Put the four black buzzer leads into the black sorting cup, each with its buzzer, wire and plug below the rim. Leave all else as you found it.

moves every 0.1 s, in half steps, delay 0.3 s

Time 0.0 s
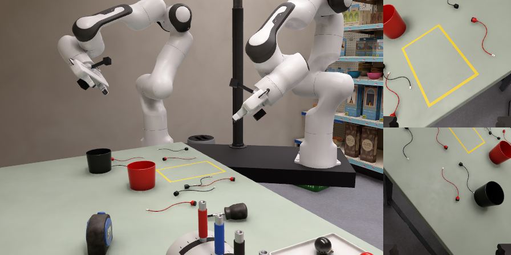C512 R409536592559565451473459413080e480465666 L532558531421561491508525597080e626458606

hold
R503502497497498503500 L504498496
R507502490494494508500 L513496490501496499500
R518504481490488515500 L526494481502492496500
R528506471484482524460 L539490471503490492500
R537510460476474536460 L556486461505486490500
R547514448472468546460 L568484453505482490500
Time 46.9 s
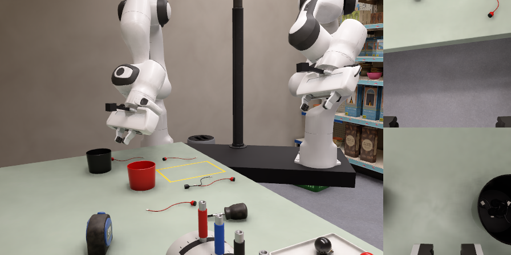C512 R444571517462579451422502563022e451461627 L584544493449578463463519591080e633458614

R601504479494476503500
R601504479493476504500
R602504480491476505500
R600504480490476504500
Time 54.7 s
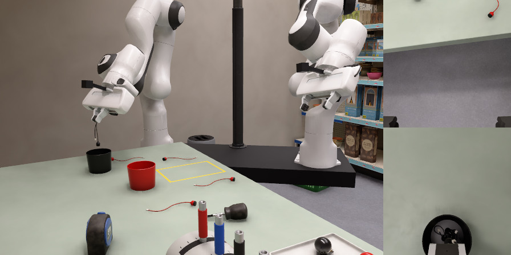C512 R421554522458574448422500562000e466460638 L584544493449578463463519591080e633458614

hold
hold
hold
hold
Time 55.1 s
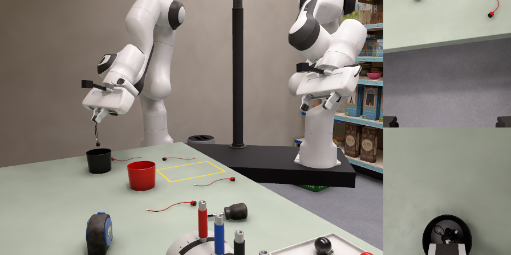C512 R421554522458574448422500562000e466460638 L584544493449578463463519591080e633458614

hold
hold
hold
hold
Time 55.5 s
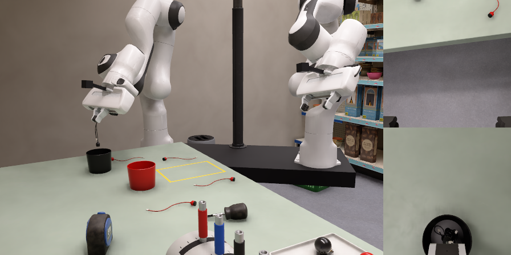C512 R421554522458574448422500562000e466460638 L584544493449578463463519591080e633458614

hold
hold
R500506500
R500512500e505502487
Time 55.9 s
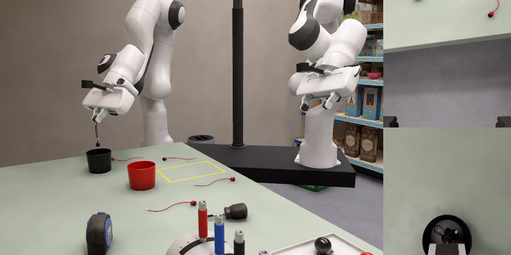C512 R421554522458574448422500562000e466460638 L584544493449578463463519591080e633458614

R500526500e502504476
R500538500e495506466
R497554500e483508456
R497564500503500500500e445504459
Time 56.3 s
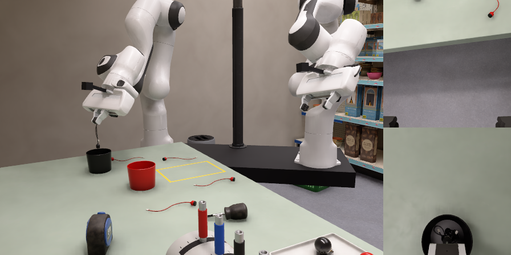C512 R421556522458574447422500562000e466460636 L584544493449578463463519591080e633458614

R496558498e369496492
R494544497499498499500e311504524
R496546498e333524517
R500542494e387532499
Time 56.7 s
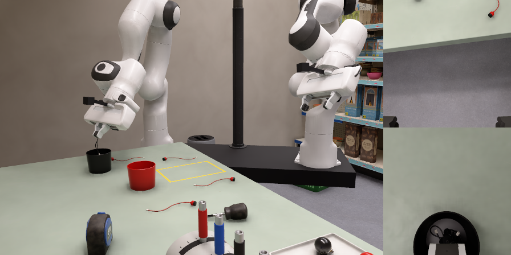C512 R421568522457574448422499563000e461461628 L584544493449578463463519591080e633458614

R501548499e423532485
R497538500
R500526500
R501512499
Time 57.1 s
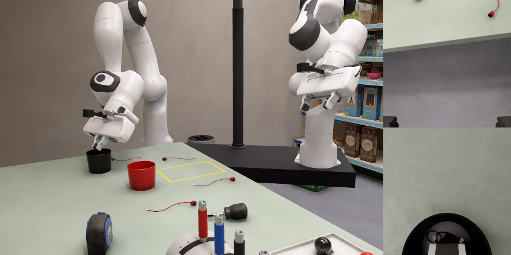C512 R420578521458574447421500562000e427465630 L585544493449578463463519591080e633458614

hold
hold
hold
hold
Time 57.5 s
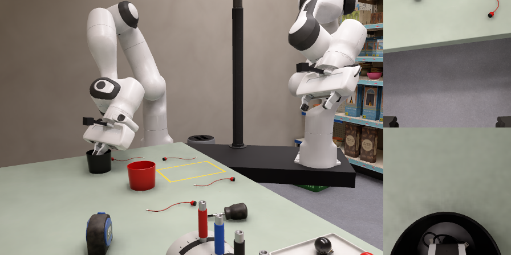C512 R419583521458574447421500562000e419469628 L584544493449578463463519591080e633458614

hold
hold
R500500500500500500513
hold
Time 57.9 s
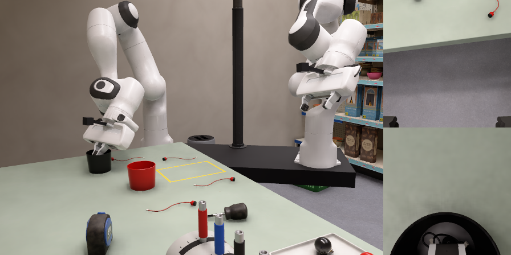C512 R420583521458574447421500562000e419469628 L584544493449578463463519591080e633458614

hold
hold
hold
hold
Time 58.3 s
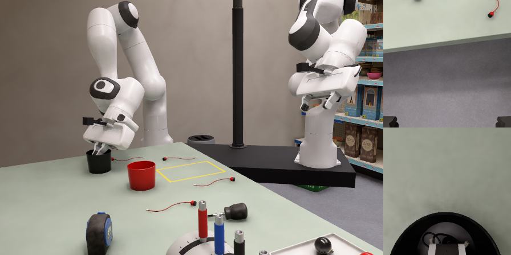C512 R420583521458574447421500562000e419469628 L584544493449578463463519591080e633458614

hold
hold
R501494501
R501484501
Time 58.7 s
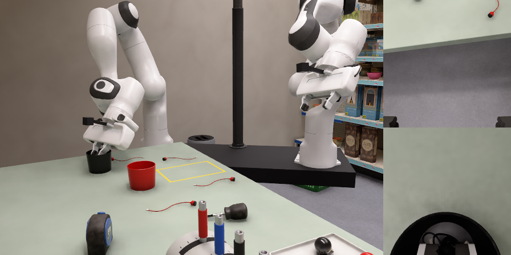C512 R420583521458574447421500562013e419469628 L584544493449578463463519591080e633458614

R501468501
R503456503500500500540
R504454504500500500540
R507460507500500500540
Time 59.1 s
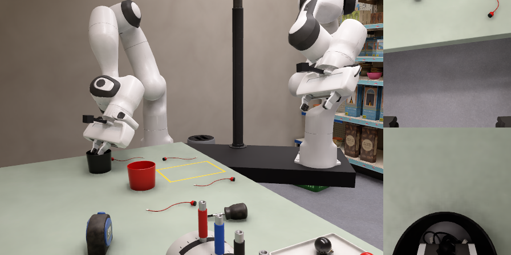C512 R420580521459574447421500562013e421468628 L584544493449578463463519591080e633458614

R507468510503500500540e692488470
R512466513503500500537e688508475
R512452513
R512446519497500500500
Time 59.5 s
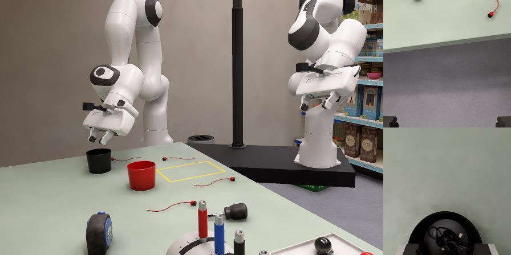C512 R421570523459575448422500562053e455461627 L584544493449578463463519591080e633458614

R518448522
R522446523
R520452528
R519460523
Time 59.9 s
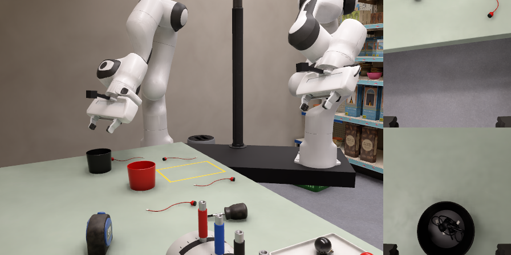C512 R424561526459575448422500562080e469461633 L584544493449578463463519591080e633458614

R514474515
R504490507
hold
hold
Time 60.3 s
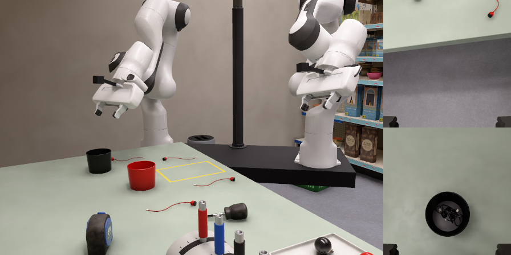C512 R428551531459574447421500562080e471460649 L584544493449578463463519591080e633458614

hold
hold
hold
hold
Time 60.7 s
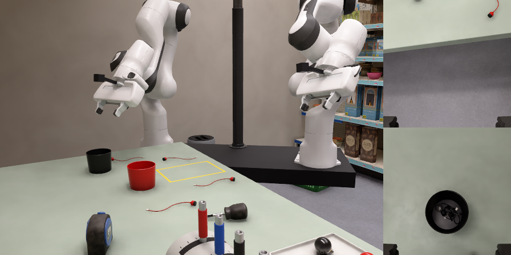C512 R428551532459574448422500562080e472460652 L584544493449578463463519591080e633458614

hold
hold
hold
hold
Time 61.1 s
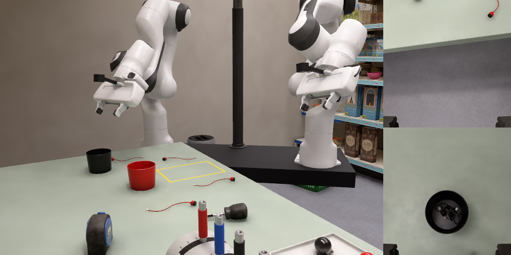C512 R428551532459574448422500562080e472460652 L584544493449578463463519591080e633458614

done
